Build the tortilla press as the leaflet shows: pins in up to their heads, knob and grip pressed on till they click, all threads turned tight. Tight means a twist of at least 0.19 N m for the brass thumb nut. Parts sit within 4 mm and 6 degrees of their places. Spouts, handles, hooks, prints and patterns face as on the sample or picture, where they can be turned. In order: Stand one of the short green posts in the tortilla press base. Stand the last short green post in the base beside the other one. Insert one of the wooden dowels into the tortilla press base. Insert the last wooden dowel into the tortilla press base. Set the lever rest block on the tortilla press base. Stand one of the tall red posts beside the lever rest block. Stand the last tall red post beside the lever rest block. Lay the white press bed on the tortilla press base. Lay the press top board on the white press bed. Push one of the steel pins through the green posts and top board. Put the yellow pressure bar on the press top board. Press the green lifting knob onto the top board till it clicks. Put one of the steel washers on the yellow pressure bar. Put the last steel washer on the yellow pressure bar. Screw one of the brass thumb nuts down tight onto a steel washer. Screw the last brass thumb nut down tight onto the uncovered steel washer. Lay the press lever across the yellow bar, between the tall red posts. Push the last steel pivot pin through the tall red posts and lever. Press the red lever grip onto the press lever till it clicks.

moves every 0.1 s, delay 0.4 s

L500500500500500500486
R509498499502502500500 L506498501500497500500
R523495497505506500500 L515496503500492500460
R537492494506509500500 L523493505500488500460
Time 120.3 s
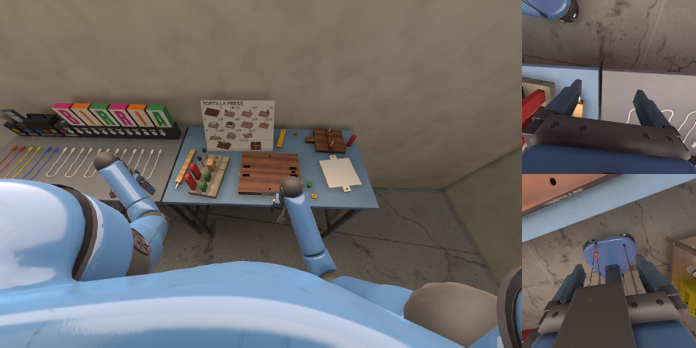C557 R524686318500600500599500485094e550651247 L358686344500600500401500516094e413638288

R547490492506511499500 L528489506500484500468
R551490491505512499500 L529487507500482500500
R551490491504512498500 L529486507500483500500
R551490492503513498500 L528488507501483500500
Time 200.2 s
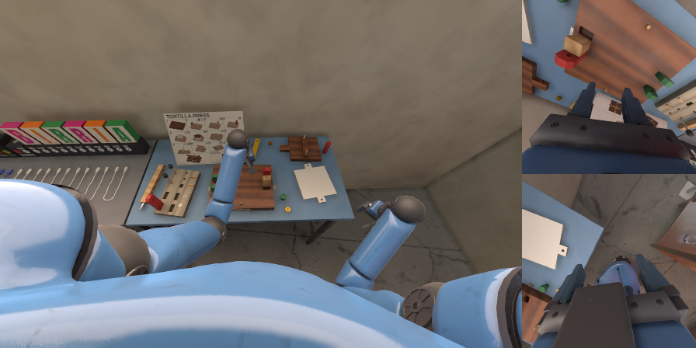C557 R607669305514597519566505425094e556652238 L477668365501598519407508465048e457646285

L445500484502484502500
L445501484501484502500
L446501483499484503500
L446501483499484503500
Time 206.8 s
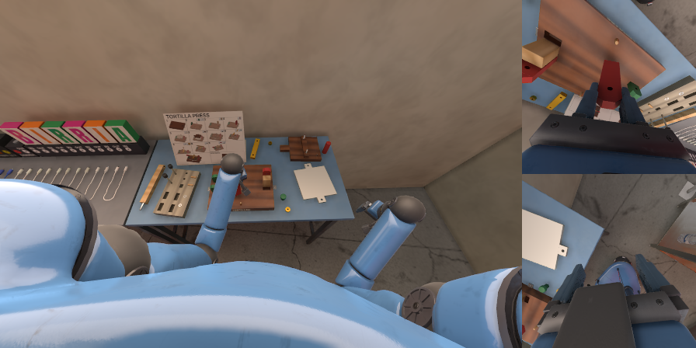C557 R607669305514597519566505425094e556652238 L472675349490597523408500460039e452651266

L542507512500514500500
L529513509500511500500
L515509505500506499500
hold
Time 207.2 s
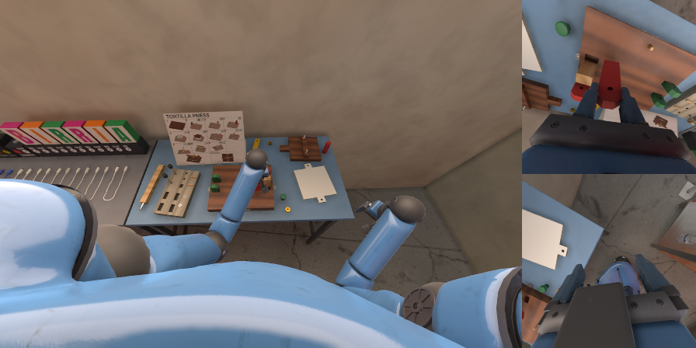C557 R607669305514597519566505425094e556652238 L496674354497597525401501484039e460649275

hold
L499500500
hold
L500502502
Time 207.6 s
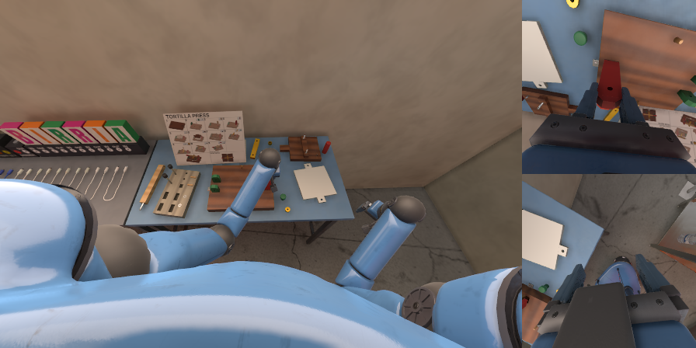C557 R607670304514597519566505425094e556652238 L506678358500597525400501497039e465646279

L499503503
L499504503
L499504503500500499500
L499503502
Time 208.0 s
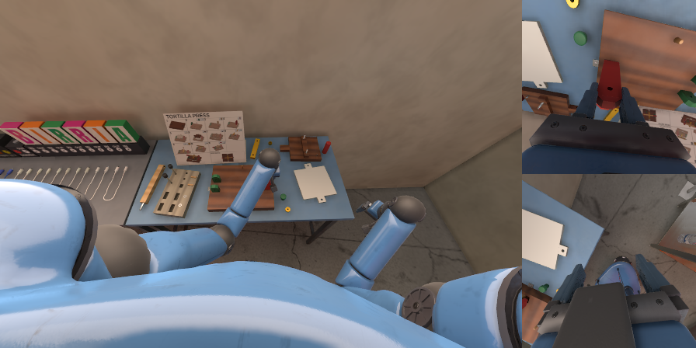C557 R607669305514597519566505425094e556652238 L507678358500597525400501497039e465646280

L499502500
L500501499
L501501500
L501502500
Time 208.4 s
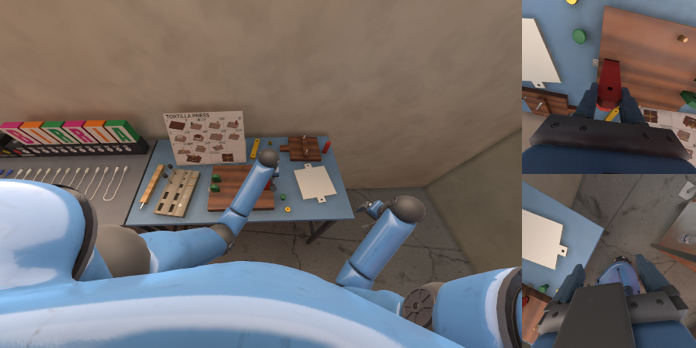C557 R607670305514597519566505425094e556652238 L506680359501597525400502497039e465646280

L500504500
L499505499
L499506500
L499509500
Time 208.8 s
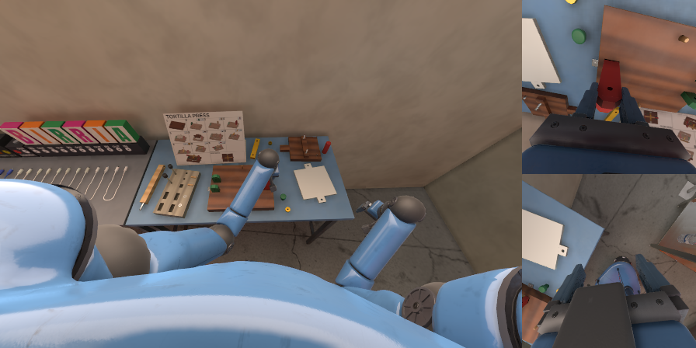C557 R607670305514597519566505425094e556652238 L506681359501597525400502497039e465646280

L500511500
L500514500
L499515501
L499515501
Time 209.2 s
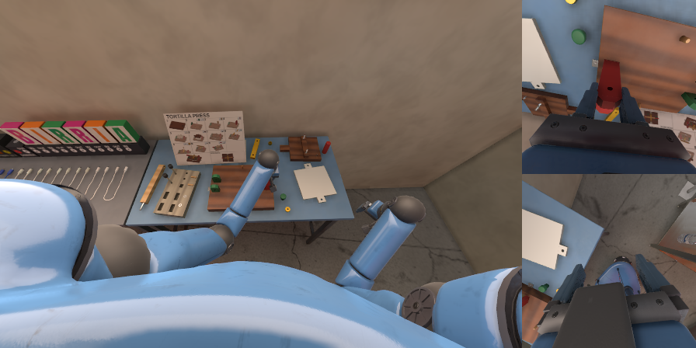C557 R607669305514597520566505425094e556652239 L506681360501597525400502497039e465646281

L499515500
L500516499
L500516499
L499515500498500500500
